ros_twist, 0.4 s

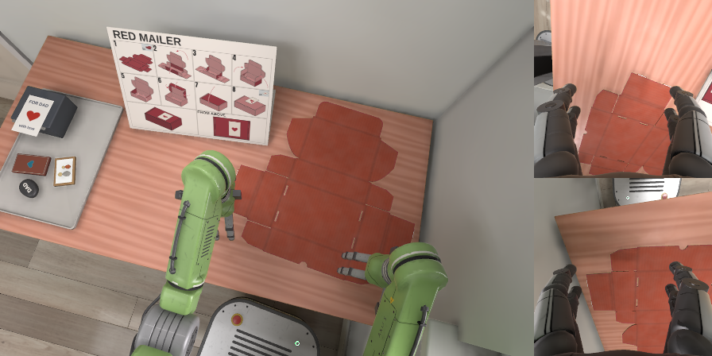R 416 -164 121, 0 0 -100, 0 100 0, 126, tips 18 -74 147, 18 74 147, -18 74 147, -18 -74 147. L 446 226 129, 0 0 -100, 94 34 0, 126, tips 18 74 147, 18 -74 147, -18 -74 147, -18 74 147. Base. Camera 304 70 981, 28 9 -96, 34 -94 1

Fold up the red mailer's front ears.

right_twist: {linear: {x: 0.004, y: -0.006, z: -0.003}, angular: {x: 0.00, y: 0.00, z: 0.00}}
right_gripper: {position: 0.126}
right_thumb: {thumb_x: 0.000, thumb_y: 0.000, thumb_z: 0.000}
right_index: {index_x: 0.000, index_y: 0.000, index_z: 0.000}
right_middle: {middle_x: 0.000, middle_y: 0.000, middle_z: 0.000}
right_ring: {ring_x: 0.000, ring_y: 0.000, ring_z: 0.000}
left_twist: {linear: {x: 0.004, y: -0.006, z: 0.000}, angular: {x: 0.00, y: 0.00, z: 0.00}}
left_gripper: {position: 0.126}
left_thumb: {thumb_x: 0.000, thumb_y: 0.000, thumb_z: 0.000}
left_index: {index_x: 0.000, index_y: 0.000, index_z: 0.000}
left_middle: {middle_x: 0.000, middle_y: 0.000, middle_z: 0.000}
left_ring: {ring_x: 0.000, ring_y: 0.000, ring_z: 0.000}
cmd_vel: {linear: {x: 0.001, y: -0.002}, angular: {z: -0.001}}
